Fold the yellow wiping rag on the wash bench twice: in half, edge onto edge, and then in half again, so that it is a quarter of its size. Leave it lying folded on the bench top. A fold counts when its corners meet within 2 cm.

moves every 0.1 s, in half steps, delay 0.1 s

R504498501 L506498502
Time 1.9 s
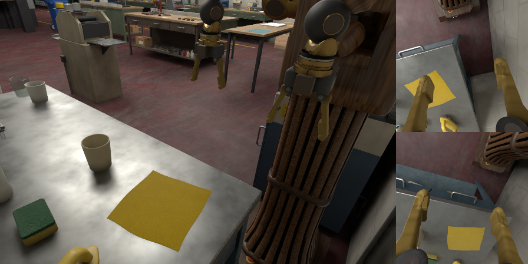C531 R509566442500600500580500440100e529437454 L555563363501600500580500440100e614456367

R500502504 L500502504
R500514504e495530474 L500512504e490544483
R500532504e495546474 L500530504e490562483
R500548504e493564474 L503548503e490578481
R500562504e488576471 L503562503e486588481
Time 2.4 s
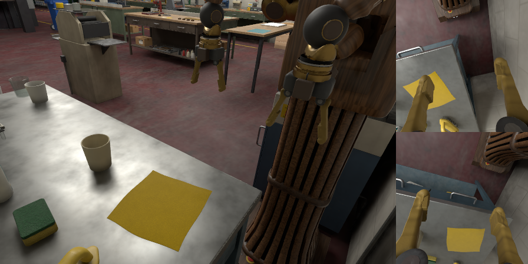C531 R509570442500600500580500440100e529439454 L555566363501600500580500440100e614458367

R503566503e486578471 L503564503e486590481
R501562503e490576472 L501560503e488588482
R500556504e495572474 L501556503e490586481
R502556505e495570474 L503556503e490586481
R502554505e496570477 L503554503e492584482
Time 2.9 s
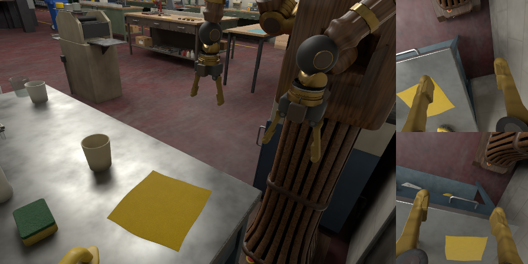C531 R509582442500600500580500440100e527451453 L555578363501600500580500440100e613469366

R500554504e497570475 L502552505e492584482
R500556504e497570475 L501554503e492584484
R500554504e497570475 L503554503e492584484
R501548503e503564477 L503546503e494580483
R501534503e508552480 L503532503e496570483
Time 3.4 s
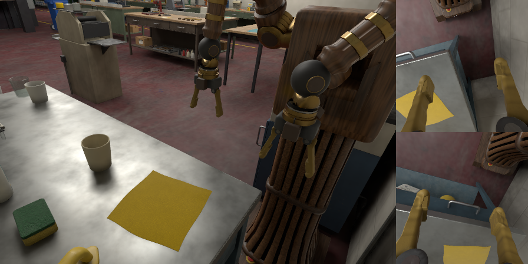C531 R510593442500600500580500440100e527463453 L555589363501600500580500440100e613481366

Re506534479 Le496552483
hold
L500500504
hold
hold
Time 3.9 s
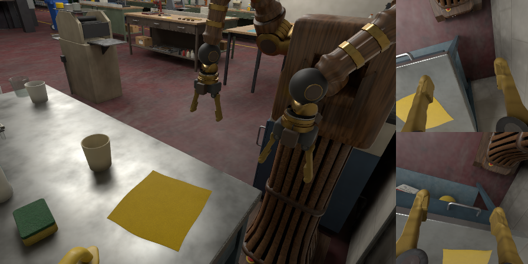C531 R509596442500600500580500440100e529467454 L555592363501600500580500440100e614486367

L503500503
hold
R499500491500492500495
R494500461500478500500
R488502422500458500486
R481502380499436502500
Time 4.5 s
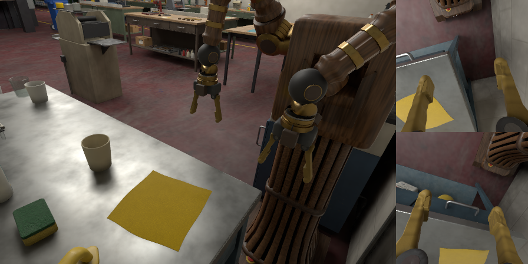C531 R509597438500600500584500445092e529468453 L555593363501600500580500440100e614486367

R478506351499422502490
R479508334498412499500
R479510328498408499490
R478510325498408499500e484582412
R476512324497408501490
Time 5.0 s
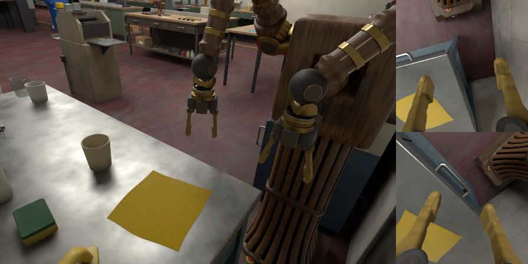C531 R504598408500600501600500497067e532474438 L555593363500600500580500440100e614486367

R477516322497408501500
R478520325497406501500
R477526327497408501500
R477530338497410501500
R480538356497418501500
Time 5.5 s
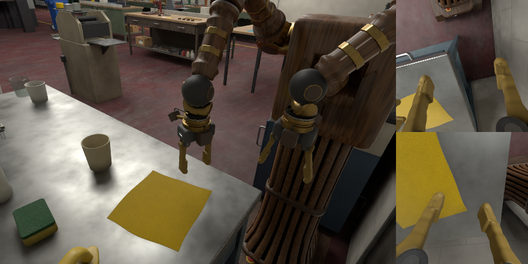C531 R500603372500600501582499557058e529490424 L555593363500600500580500440100e614486367

R483542377497426501500
R490552412498438499500
R498560445501448498500
R503550477501464498500
hold
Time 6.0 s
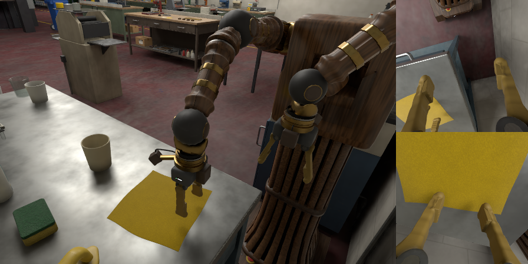C531 R497612350501600502548498588058e527517413 L555593363500600500580500440100e614486367

hold
hold
hold
hold
hold
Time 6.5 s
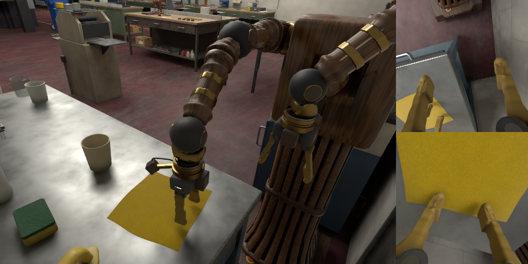C531 R496614348501600501543499590058e527523412 L555593363501600500580500440100e614486367

R514504519
hold
R516502519
hold
hold
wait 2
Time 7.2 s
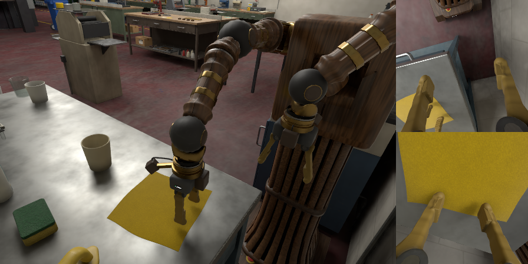C531 R496614348500600501543499590058e527522412 L555593363501600500580500440100e614486367

R515506521
R515512521
R515516521
R515518521503500499500
R515518521
R515520521
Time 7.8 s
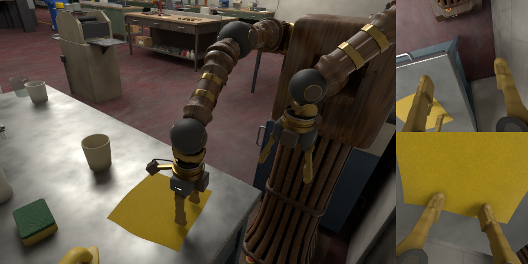C531 R496616349500600501543499590058e527523412 L555593363501600500580500440100e614486367

R515520521
R514520519
R514502519 L504500501
L504500501
hold
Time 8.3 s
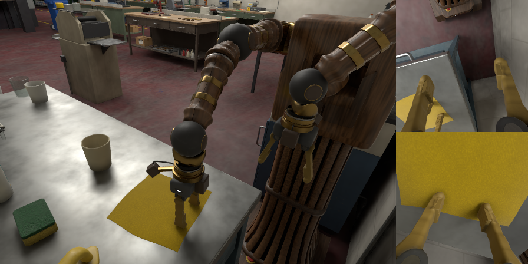C531 R496617349500600500543500590058e527524412 L556593363500600500580500440100e614486367

hold
hold
hold
R514508519
R514512519503498499489
R517510518
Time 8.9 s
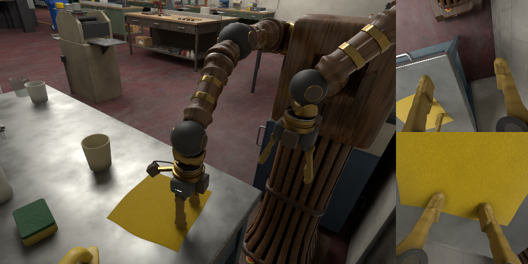C531 R496617349500600501543499590058e527524412 L556593363501600500580500440100e614486366

R517510518503498499490
R518510520503500497490
R517510522503500497490
R517512522503500497490
R517512522503498497490
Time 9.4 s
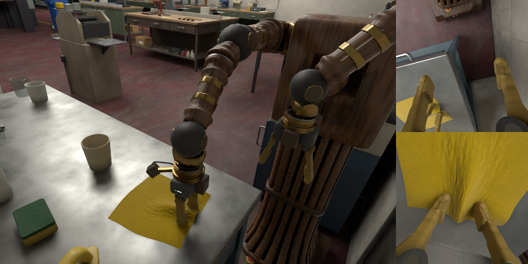C531 R496617348500600500543500590038e527525412 L556593363501600500580500440100e614486366

R517512522503498499490
R516512524504498500490
R517512522505498498490
R518512520505500498490
R518512520503500497492
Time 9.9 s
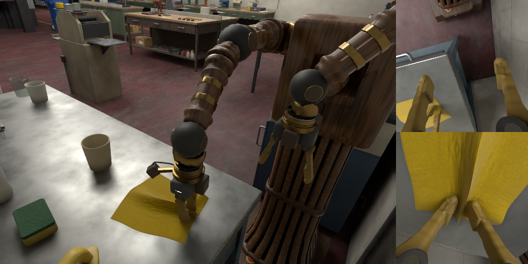C531 R496618348500600500543500590017e527525412 L556593363501600500580500440100e614486366

R519510523503500499495
hold
hold
hold
R515508521503498497500
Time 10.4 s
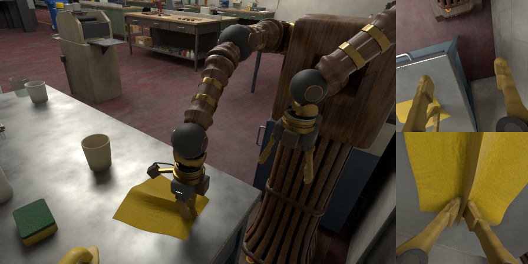C531 R496618348500600500543500590003e527525412 L556593363501600500580500440100e614486366

hold
hold
hold
R515498521501498496500
R515488521500498494500
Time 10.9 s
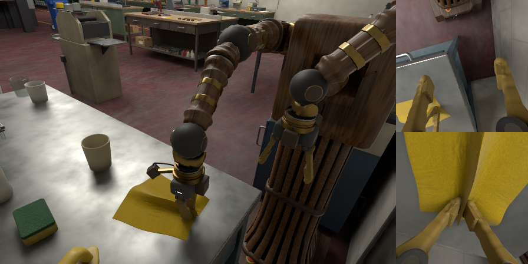C531 R496618348500600500543500590003e527525412 L556593363501600500580500440100e614486366

R516476519497500486500
R514464519493500480500
R516454519490500470500
R517448522487498462500
R512438524483502456500
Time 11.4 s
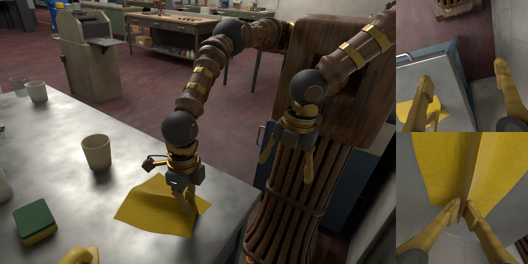C531 R496611348511599495543500590003e523522415 L556593363501600500580500440100e614486366

R506434528480508453500
R496430531479516451500
R489428532477520450500
R482426534475524449500
R476426533472530452500
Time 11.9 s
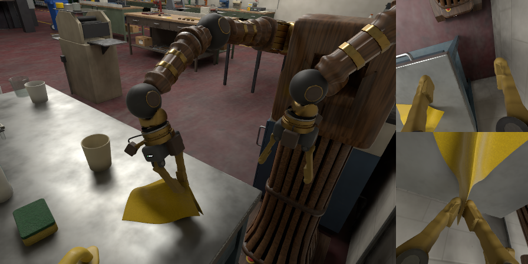C531 R491596350539589476552500586003e513520425 L556593363501600500580500440100e614486366

R462426534469538455500
R451424536467546459500
R437424537466550462500
R429426536463554468500
R424428534464556472500
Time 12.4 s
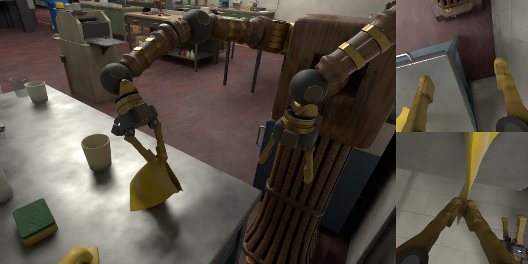C531 R479581354549567445574500567003e501520441 L556593363501600500580500440100e614486366

R424432534464556477500
R427438531469552481500
R433446527473546487500
R445456523478538491500
R456464519481532494500
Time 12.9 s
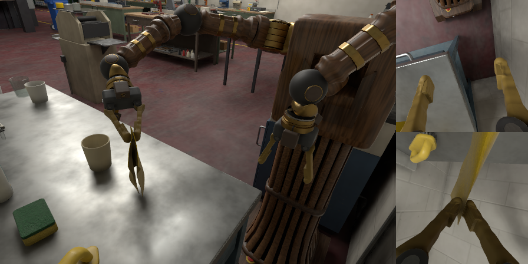C531 R463569359533545417593500537003e494518461 L556593363501600500580500440100e614486366

R467472517486526497500
R477478514490520498500
R487484512
hold
hold
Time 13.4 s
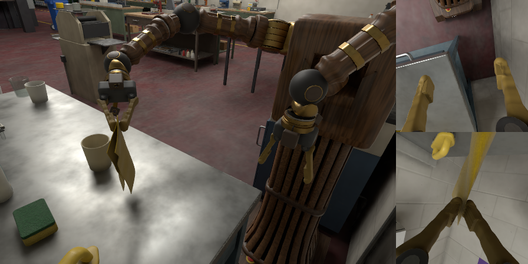C531 R457565361521537410597500523003e493518470 L556593363501600500580500440100e614486366

hold
hold
hold
hold
hold
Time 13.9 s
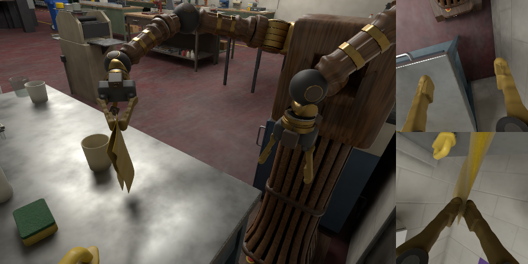C531 R457564361521537410597500523003e493518470 L556593363501600500580500440100e614486366

hold
hold
hold
hold
hold
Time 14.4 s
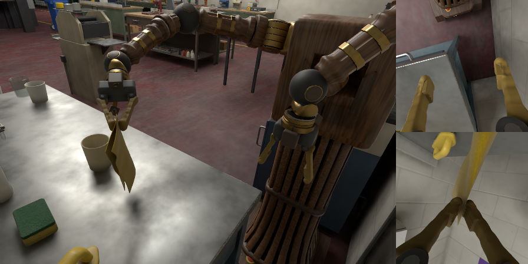C531 R457564361521537410597500523003e493518470 L556593363501600500580500440100e614486366

hold
hold
hold
hold
hold
hold
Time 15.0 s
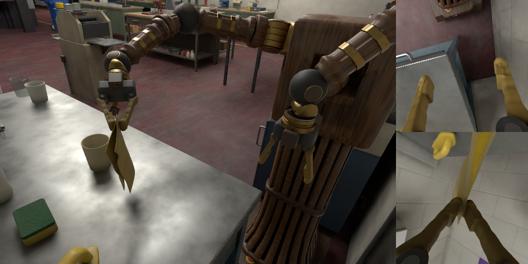C531 R457564361521537410597500523003e493518470 L556593363501600500580500440100e614486366

hold
hold
hold
hold
hold
hold
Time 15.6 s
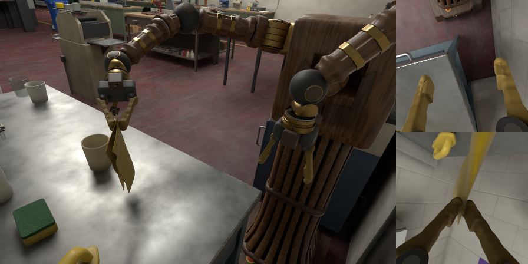C531 R457564361521537410597500523003e493518470 L556593363501600500580500440100e614486366

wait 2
R520518508503496514500
R540542512507492531500
R567564516510488549500
R588578523516488562500
R604586525517488570500
